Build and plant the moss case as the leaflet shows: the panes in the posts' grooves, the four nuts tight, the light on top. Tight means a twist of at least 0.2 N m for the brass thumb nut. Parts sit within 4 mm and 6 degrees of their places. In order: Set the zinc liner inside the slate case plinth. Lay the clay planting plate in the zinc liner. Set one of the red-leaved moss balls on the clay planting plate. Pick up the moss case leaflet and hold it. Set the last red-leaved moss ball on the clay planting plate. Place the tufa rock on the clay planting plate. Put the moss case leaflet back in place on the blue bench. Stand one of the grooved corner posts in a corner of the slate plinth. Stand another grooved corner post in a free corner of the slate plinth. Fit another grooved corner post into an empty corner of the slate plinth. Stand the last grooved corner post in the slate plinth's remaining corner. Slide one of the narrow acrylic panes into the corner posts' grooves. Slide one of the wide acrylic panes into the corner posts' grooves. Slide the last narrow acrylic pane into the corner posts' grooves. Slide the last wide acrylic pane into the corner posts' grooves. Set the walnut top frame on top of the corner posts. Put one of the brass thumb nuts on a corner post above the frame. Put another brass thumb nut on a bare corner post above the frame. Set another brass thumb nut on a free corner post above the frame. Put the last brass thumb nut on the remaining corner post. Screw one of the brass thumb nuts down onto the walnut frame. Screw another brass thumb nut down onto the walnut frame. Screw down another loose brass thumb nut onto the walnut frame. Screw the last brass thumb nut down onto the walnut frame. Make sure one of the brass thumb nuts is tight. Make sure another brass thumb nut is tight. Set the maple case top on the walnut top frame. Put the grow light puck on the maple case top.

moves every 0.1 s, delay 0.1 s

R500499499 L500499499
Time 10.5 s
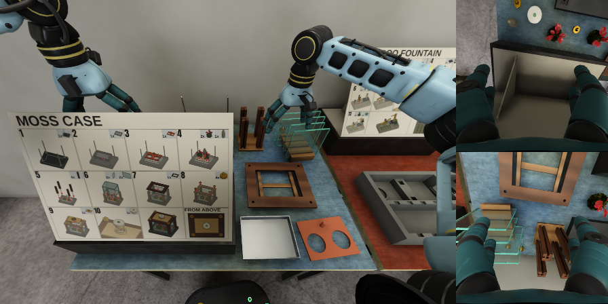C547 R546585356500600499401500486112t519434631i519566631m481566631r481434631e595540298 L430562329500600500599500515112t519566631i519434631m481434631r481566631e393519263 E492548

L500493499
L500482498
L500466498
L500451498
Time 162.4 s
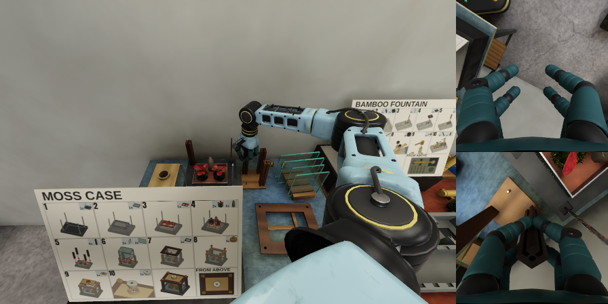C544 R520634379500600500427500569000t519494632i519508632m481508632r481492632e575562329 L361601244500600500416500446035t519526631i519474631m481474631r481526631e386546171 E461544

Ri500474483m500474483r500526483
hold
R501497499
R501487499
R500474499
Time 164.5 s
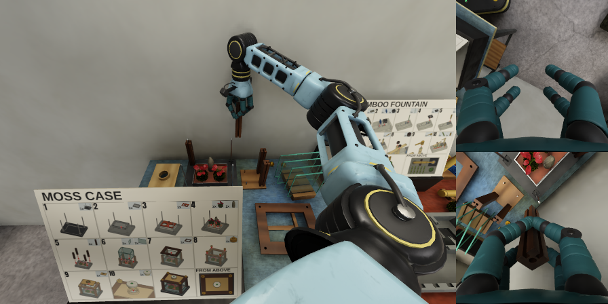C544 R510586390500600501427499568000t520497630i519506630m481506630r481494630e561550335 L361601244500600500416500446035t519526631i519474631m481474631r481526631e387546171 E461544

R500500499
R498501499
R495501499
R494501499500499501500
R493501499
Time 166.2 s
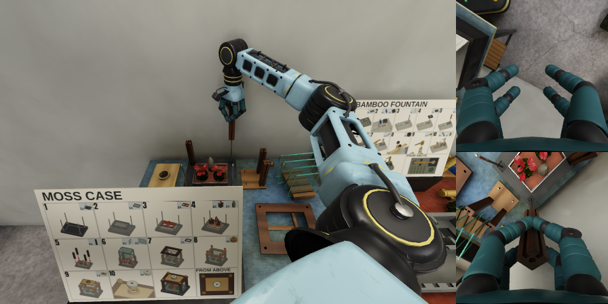C544 R503590390499600501426499567000t520497630i519506630m481505630r481494630e557552336 L361602244500600500416500446035t519526631i519474631m481474631r481526631e387546171 E461544

R501505499t498513493i501475484m501475484r501525484
Ri501475484m501475484r501525484
Ri501475484m501475484r501525484
Ri501475484m501475484r501526483
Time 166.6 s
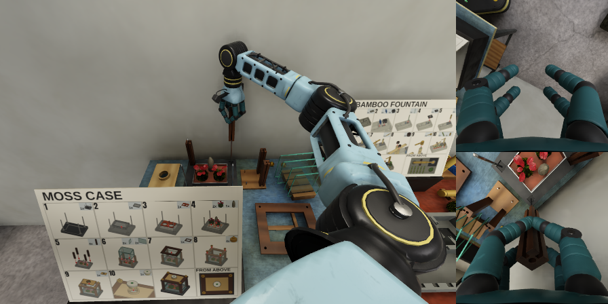C544 R503592390499600501426499567000t520497630i519505630m481505630r481494630e557552336 L361602244500600500416500446035t519526631i519474631m481474631r481526631e387546171 E461544

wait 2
R502500500i501475484m501475484r501525484
R503499501i501475484m501475484r501525484
R503499502i501475484m501475483r501526483
Ri501475484m501475484r501526483
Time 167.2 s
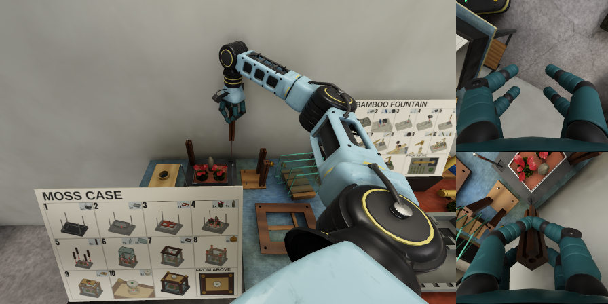C544 R503592390499600501426499567000t520497630i519505630m481505630r481494630e557552336 L361602244500600500416500446035t519526631i519474631m481474631r481526631e387546171 E461544

R500499498i501475484m501475484r501526483
R498499494i501475484m501475483r501526483
R497500494i501475484m501475483r501526483
Ri501475484m501475484r501526483
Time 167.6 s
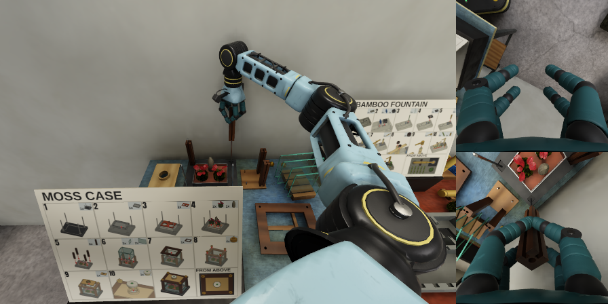C544 R503592390499600501426499567000t520497630i519505630m481505630r481494630e557552336 L361601244500600500416500446035t519526631i519474631m481474631r481526631e387546171 E461544

R501500500i501475484m501475484r501526483
R504500503i501475484m501475484r501526483
Ri502475484m502475484r502526483
R503500502i502475484m502475484r502526483
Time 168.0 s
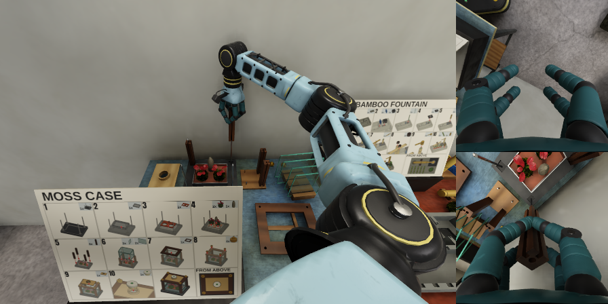C544 R503592390499600501426499567000t520497630i519505630m481505630r481494630e557552336 L361602244500600500416500446035t519526631i519474631m481474631r481526631e387546171 E461544

R501500499i502475484m502475484r502526483
R500501497i502475484m502475484r502526483
R499501497i502475484m502475483r502526483
Ri502475484m502475483r502526483
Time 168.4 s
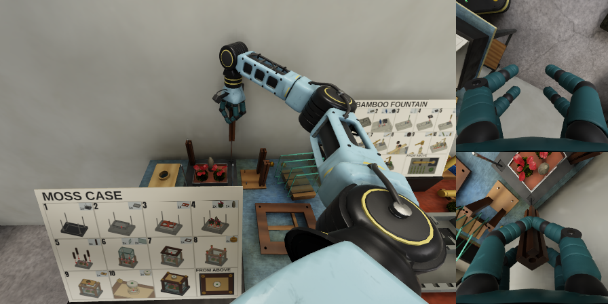C544 R503592390499600501426499567000t520497630i519505630m481505630r481494630e557552336 L361602244500600500416500446035t519526631i519474631m481474631r481526631e387546171 E461544

Ri502475484m502475484r502526483
Rt497513493i502475484m502475484r502526483
Ri502475484m502475483r502526483
Ri502475484m502475483r502526483
R501505499i502475484m502475484r502526483
R501516499i502475484m502475484r502526483
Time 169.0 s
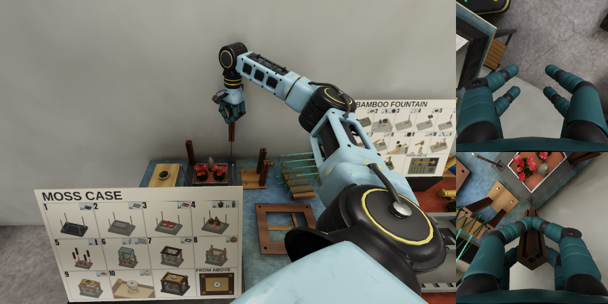C544 R503592390499600501426499567000t519497630i519505630m481505630r481494630e557553336 L361602244500600500416500446035t519526631i519474631m481474631r481526631e387546171 E461544

R501531499i502475484m502475483r502526483
R501545499i502475484m502475483r502526483e503511500
R501555499i502475484m502475483r502526483
R500559499i502475484m502475483r502526483
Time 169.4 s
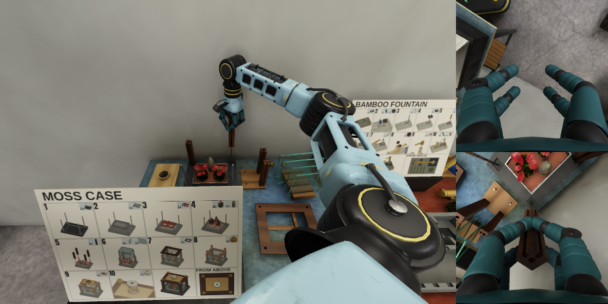C544 R503603390500600501426499567000t519497630i519505630m481505630r481494630e558555336 L361602244500600500416500446035t519526631i519474631m481474631r481526631e387546171 E461544

R500559499i502475484m502475483r502526483
R500556499t498513493i502475484m502475483r502526482
R500548498500500501500i502475484m502475483r502526482
R500536498i502475484m502475483r502526482
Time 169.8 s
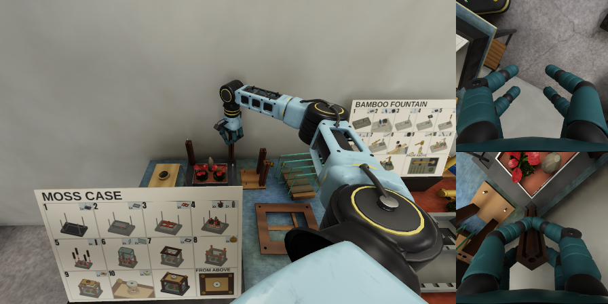C544 R503622390500600501426499567000t519496630i519505630m481505630r481494630e558561336 L361601244500600500416500446035t519526631i519474631m481474631r481526631e386546171 E461544

R500525499i502476484m502475484r502526483
R500517499i502476484m502475484r502526483
R500511499i502476484m502475484r502526483
R500506499i502476484m502475484r502526483
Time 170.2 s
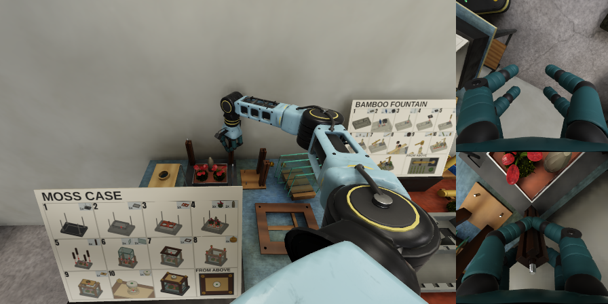C544 R503631390499600501426499567000t519496630i519505630m481505630r481494630e557565335 L361602244500600500416500446035t519526631i519474631m481474631r481526631e386546171 E461544

Ri502476484m502475483r502526482
Ri502476484m502475483r502526482
Ri502476484m502475483r502526483
Ri502476485m502475484r502526483
R501503499i502476485m502475484r502526483
R502501500i502476485m502475484r502526483
R503499501i502476485m502475484r502526483
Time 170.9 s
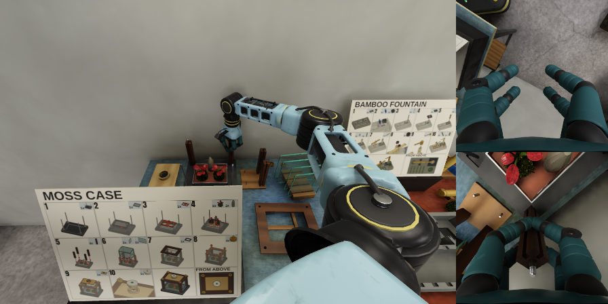C544 R503631391499600501426498567000t519496630i519505630m481505630r481494630e557565336 L361602244500600500416500446035t519526631i519474631m481474631r481526631e386546172 E461544

R503499502i502476485m502475484r502526483
R503499501i502476484m502475484r502526483
R500499498i502476485m502475484r502526483
R498499495i502476484m502475484r502526483
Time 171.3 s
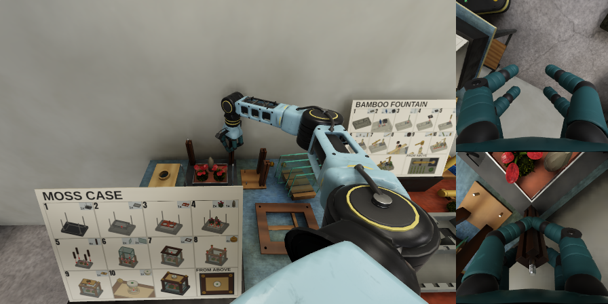C544 R503631391499600501426499567000t519496630i519505630m481505630r481494630e557565336 L361602244500600500416500446035t519526631i519474631m481474631r481526631e387546171 E461544

R497499495i502476484m502475484r502526483
Ri502476484m502475484r502526483
R500499499i502476484m502475483r502526483
R503499501i502476484m502475483r502526483
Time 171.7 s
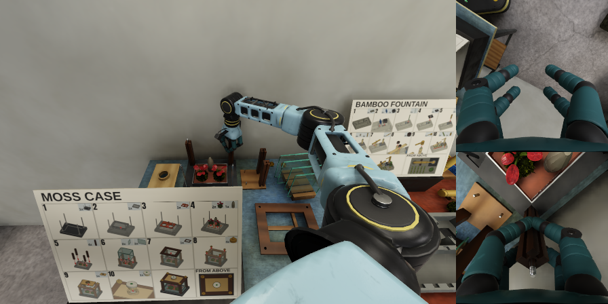C544 R503631390499600501426499567000t519496630i519505630m481505630r481494630e557565335 L361601244500600500416500446035t519526631i519474631m481474631r481526631e386546170 E461544

Ri502476484m502475483r502526483
R503500501i502476484m502475483r502526483
R501503499i502476484m502475483r502526483
R499505498i502476484m502475483r502526483
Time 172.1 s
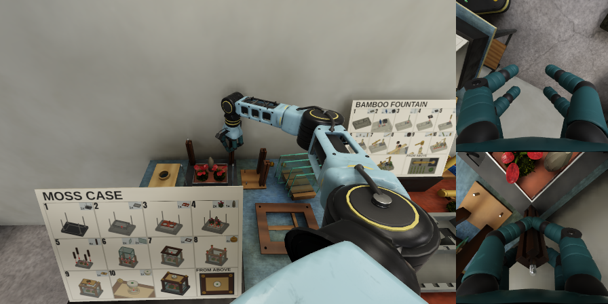C544 R504631391499600501426499567000t519496630i519505630m481505630r481494630e557565335 L361602244500600500416500446035t519526631i519474631m481474631r481526631e387546171 E461544

R499505498i502476484m502475483r502526483
Ri502476484m502475483r502526483
Ri502476484m502475483r502526483
Ri502476484m502475483r502526483
Ri502476484m502475483r502526483
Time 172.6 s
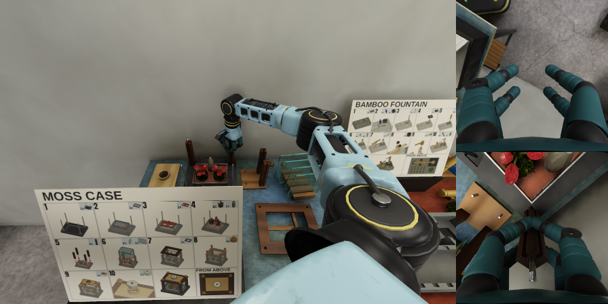C544 R503632390499600501426499567000t519496630i519505630m481505630r481494630e557566335 L361602244500600500416500446035t519526631i519474631m481474631r481526631e387546171 E461544

Ri502476484m502475483r502526483
Rt499507497i501487493m501487493r501514493
Rt500501500i500501500m500501500r500501500
Rt500498500i500502500m500502500r500498500
Rt500496500i500503500m500503500r500496500
Rt499490500i500507500m500507500r500492500
Rt499489500i500509500m500509500r500490500
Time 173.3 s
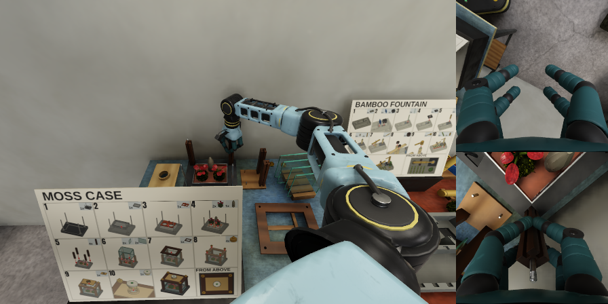C544 R503632390499600501426499567000t520494630i519508630m481508630r481491630e557566335 L361602244500600500416500446035t519526631i519474631m481474631r481526631e386546171 E461544

Ri500506500r500493500
Rt500497501i500503501m500503501r500499501
Rm500500501
hold
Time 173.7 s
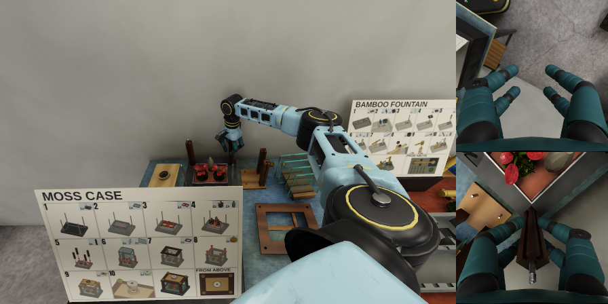C544 R503632390499600501426499567016t519484631i519516631m481516631r481484631e557566335 L361602244500600500416500446035t519526631i519474631m481474631r481526631e387546171 E461544

Rt500501500
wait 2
R501488499t500499500i500501500m500501500r500499500
R501476499
R501464499
R501459499
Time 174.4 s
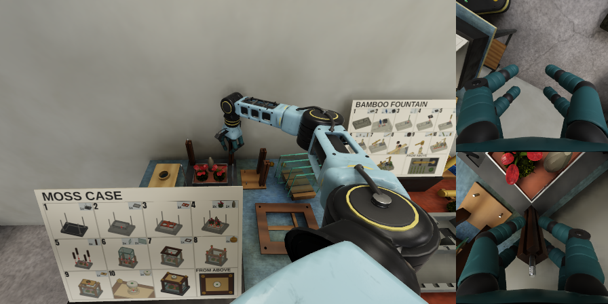C544 R503630390499600501426498567017t519484631i519517631m481516631r481484631e557565335 L361602244500600500416500446035t519526631i519474631m481474631r481526631e387546171 E461544

R501457499e502483501
R502455499
R506451497
R513447495499501500500
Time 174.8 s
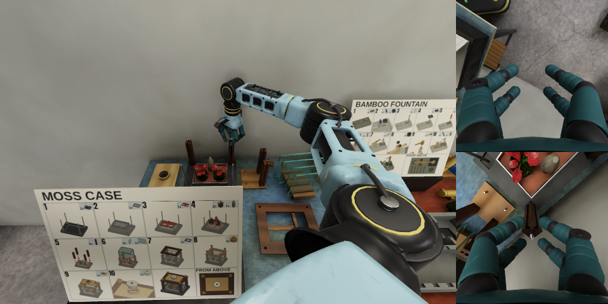C544 R503616390499600501426498567018t519483631i519517631m481517631r481484631e559560336 L361601244500600500416500446035t519526631i519474631m481474631r481526631e387546171 E461544

R532452489
R551461483499502499500
R567475478
R573489476499502499500
